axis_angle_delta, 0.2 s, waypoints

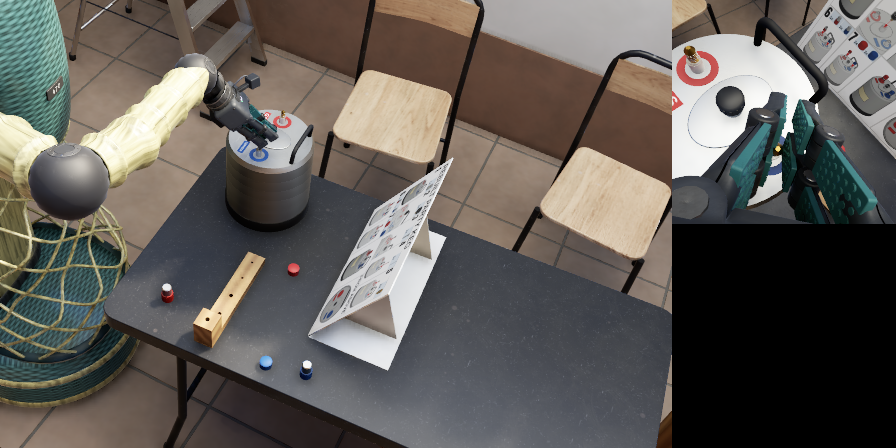R 642 107 282, 55 32 -77, 50 -87 0, 9. Camera 1081 -1120 1535, -13 64 -76, 94 31 10

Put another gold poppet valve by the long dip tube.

position: 0.0 0.0 -0.4; gripper: 0.0
